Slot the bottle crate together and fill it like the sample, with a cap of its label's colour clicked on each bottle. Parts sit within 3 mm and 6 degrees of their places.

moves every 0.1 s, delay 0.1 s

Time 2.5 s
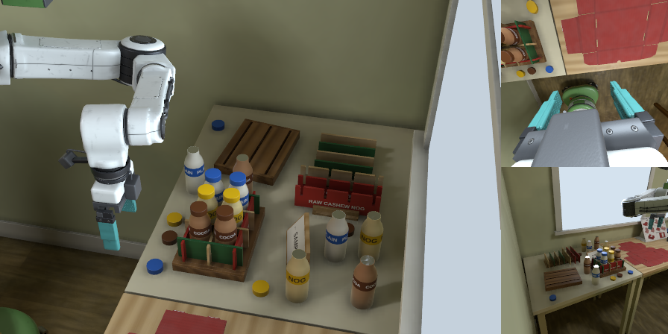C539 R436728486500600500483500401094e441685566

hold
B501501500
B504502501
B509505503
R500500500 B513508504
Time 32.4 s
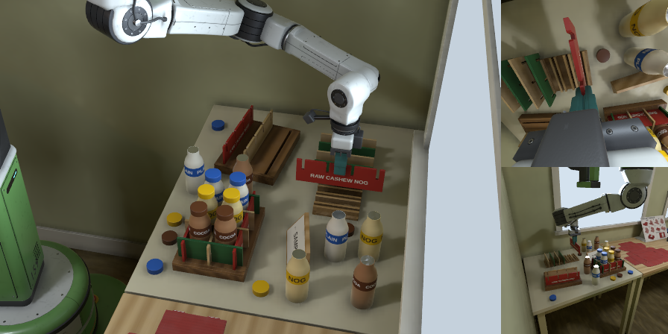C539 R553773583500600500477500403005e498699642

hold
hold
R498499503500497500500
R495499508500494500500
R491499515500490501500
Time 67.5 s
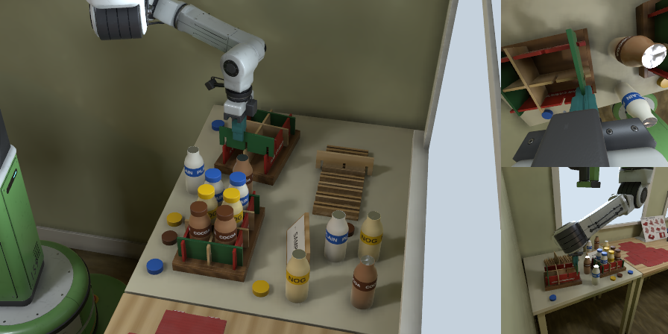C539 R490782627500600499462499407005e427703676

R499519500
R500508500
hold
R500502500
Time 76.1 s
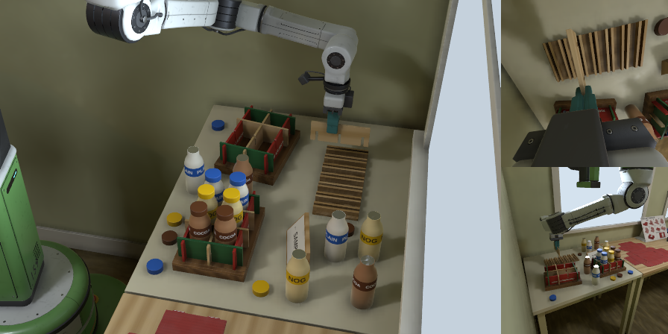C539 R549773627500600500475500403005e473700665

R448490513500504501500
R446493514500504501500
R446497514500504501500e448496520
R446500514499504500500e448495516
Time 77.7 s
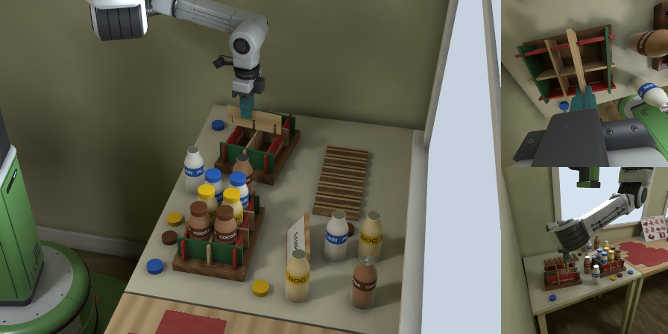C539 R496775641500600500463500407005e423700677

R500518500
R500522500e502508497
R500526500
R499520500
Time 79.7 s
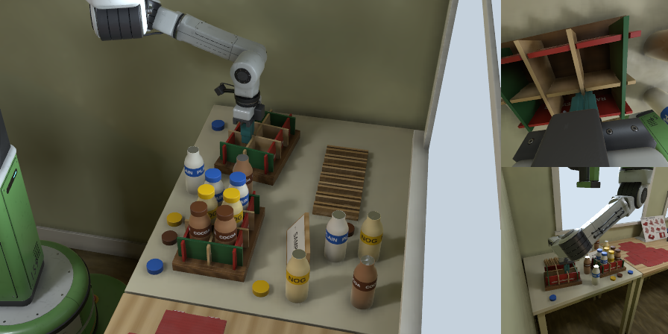C539 R496793641500600500463500407006e425708674

R500499500
hold
hold
hold
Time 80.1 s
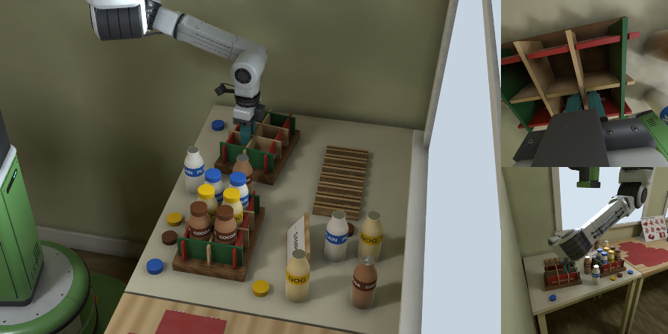C539 R496793641500600500463500407018e425708674

R500492500500500500534
R500482501
R499469502
R498461503
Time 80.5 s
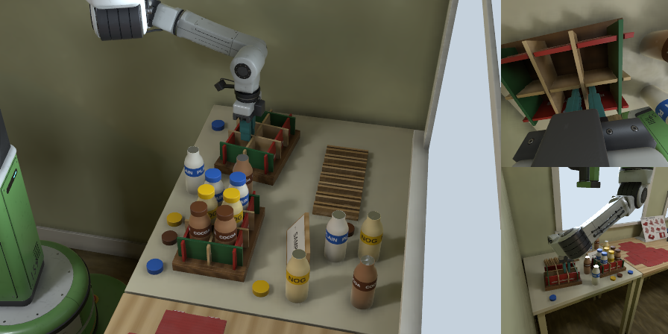C539 R496786641500600500463500407018e424705676

R493466512
R487477522
R480493533
R476506540
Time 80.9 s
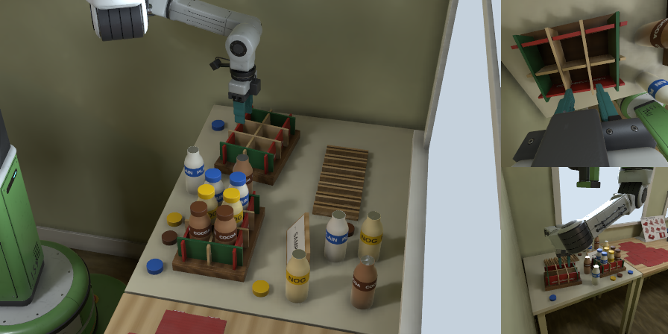C539 R491776650500600500463500407051e416697678

R475517543500499501500
R477522541e475499495
R479530537500499500500e481504494
R481536534
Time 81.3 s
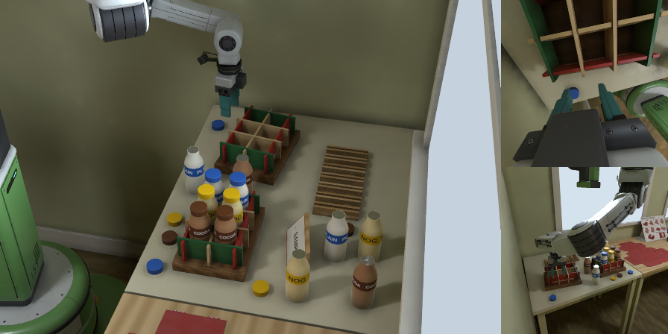C539 R481785667500600500464500407052e405697675

R482539529
R485536526
R488528520
R492518513
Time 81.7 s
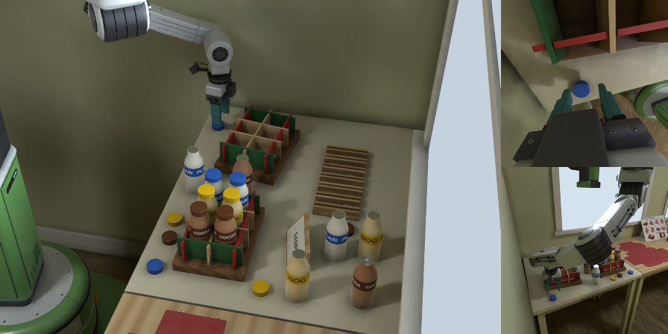C539 R475800679500600500464500407052e402703672

R496508506
hold
hold
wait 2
R500509500
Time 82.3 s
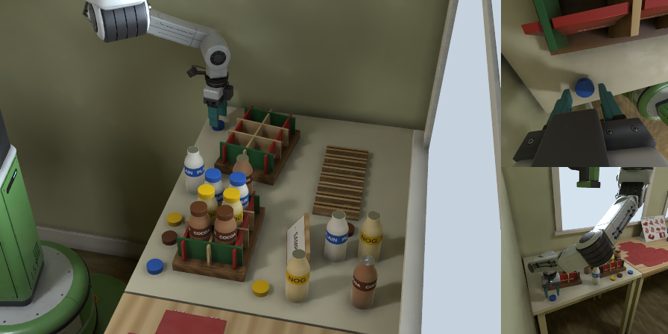C539 R474802680500600500464500407052e402704672

R499517500500500500460
R499515500500500500460
R500508500500500500460
hold
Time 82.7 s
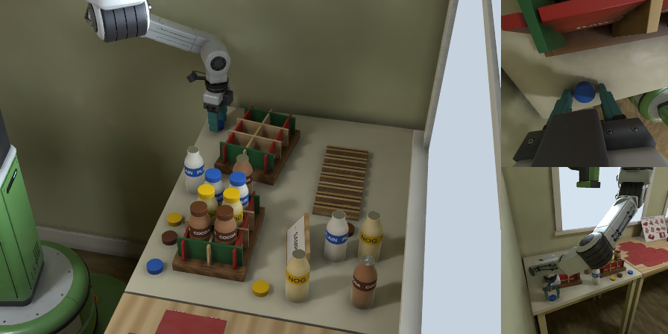C539 R474808680500600500464500407050e403708671

R500501500500500500460
R500499500500500500490
R500499500500500500490
R500500500500500500490
R500500500
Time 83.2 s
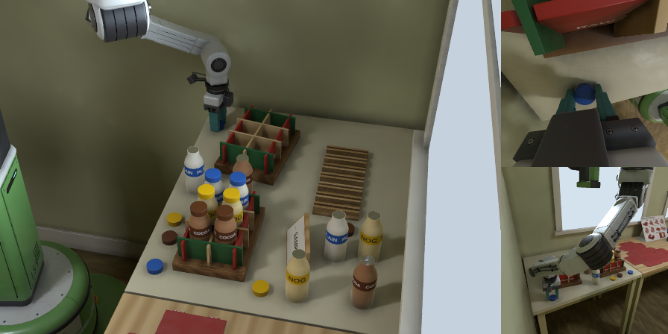C539 R474808680500600500464500407039e403708671

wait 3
R500491500
R500481500
R500466500
R502456497e491473508
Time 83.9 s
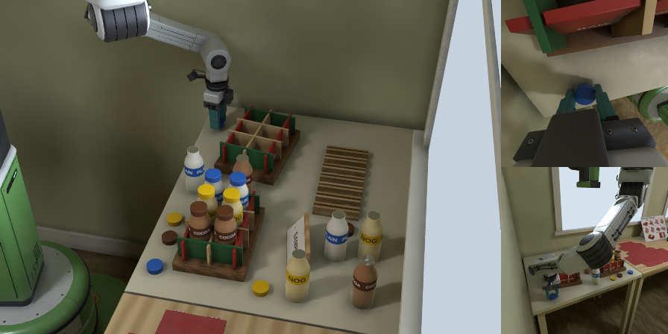C539 R474803680500600500464500407039e401704672

R506453489e495472509
R511458480500499500500e501478508
R518467467e510486508
R523475459500500500500
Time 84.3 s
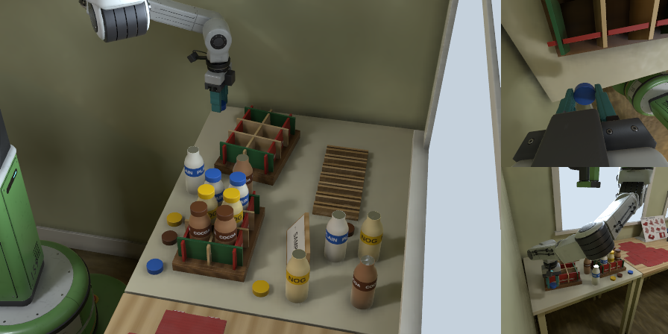C539 R477784674500600500465500406039e401694675

R527484453
R528489451
R528493450
R528495449
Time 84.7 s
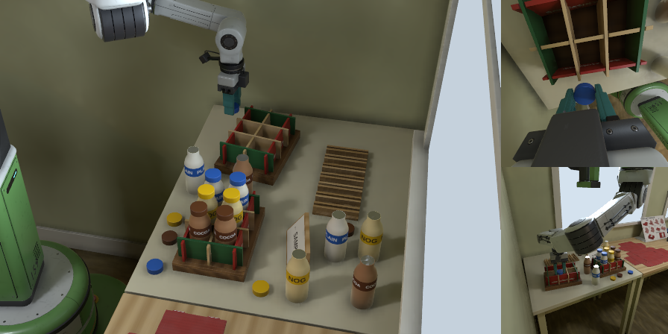C539 R488778654500600500465500406039e415697678

R528495450
R529495450
R529495450e552512494
R528494449
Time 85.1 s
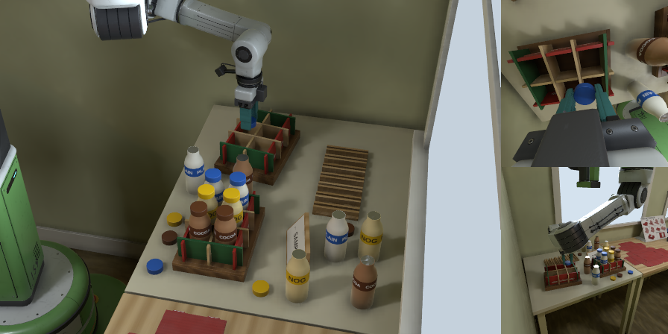C539 R500776633500600500465500406039e435703676

R528494449
R528495450
R528495450
R528495450
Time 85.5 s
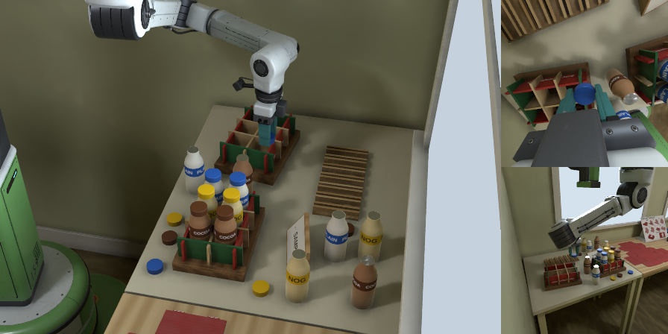C539 R512773611500600500465500406039e458708668

R528495450e552506472
R529495450e551504469
R529494450e548503465
R528495450e545502463
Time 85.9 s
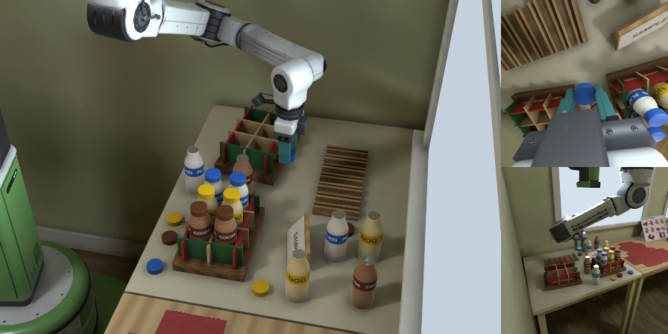C539 R524771589499600500465500406039e479711655

R528495450
R528495450
R528494450
R528495450
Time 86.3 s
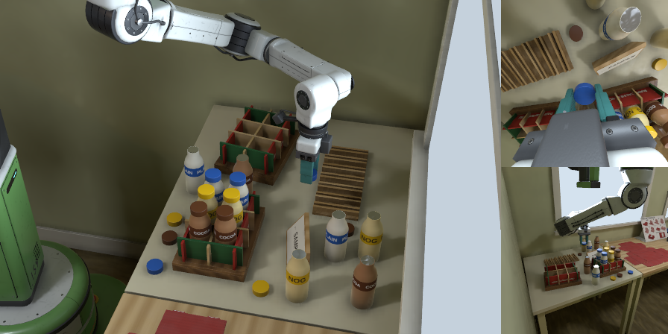C539 R536769568499600500465500406039e497710637

R527495452e531491455
R525495456e527489457
R519496467
R513497478
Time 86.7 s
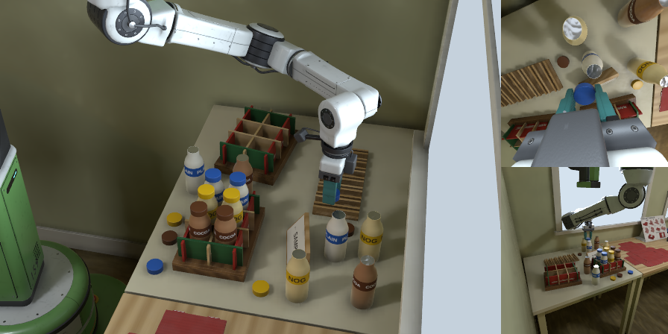C539 R547767548499600500465500406039e507707619

R507498490
hold
hold
hold
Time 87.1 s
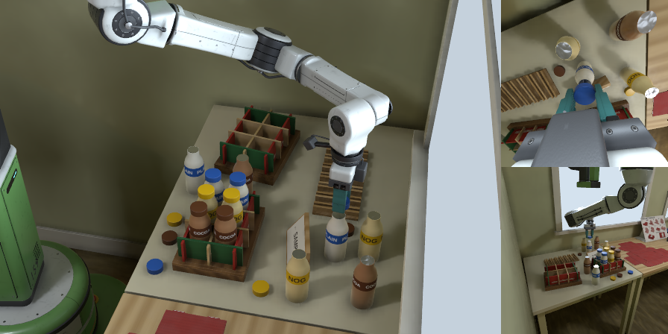C539 R549767544500600500465500406039e509706616

hold
R499512500
R498523500
R498523500
R500517500
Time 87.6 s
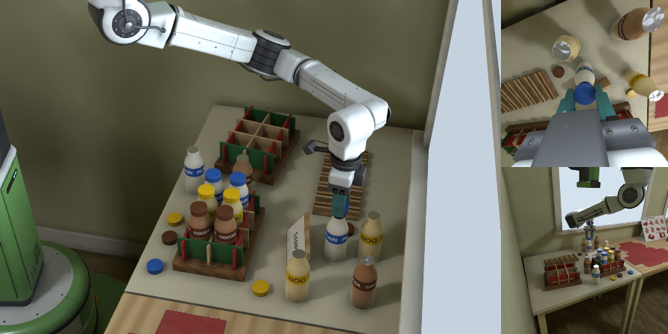C539 R549773544500600500465500406039e507710615

R500514500
R500512500
R500510500
R500512500
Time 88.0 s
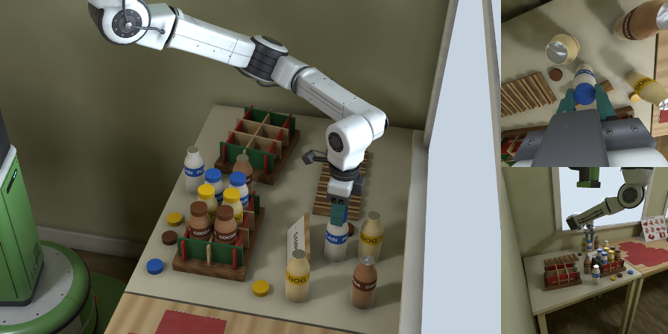C539 R549777544500600500465500406039e506712615

hold
R500511501
hold
hold
R500502500e501498501
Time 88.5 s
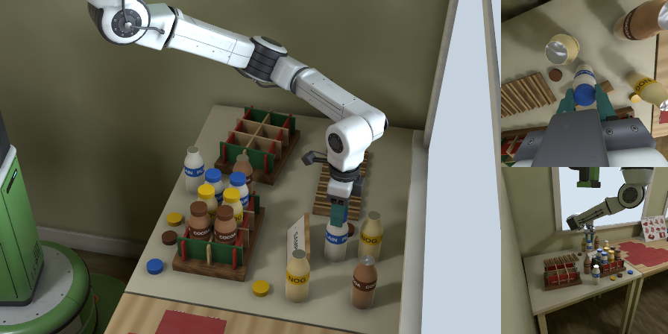C539 R549778544500600500465500406039e506712614

R500493500e503493503
R500475500
R500456501
R498452506
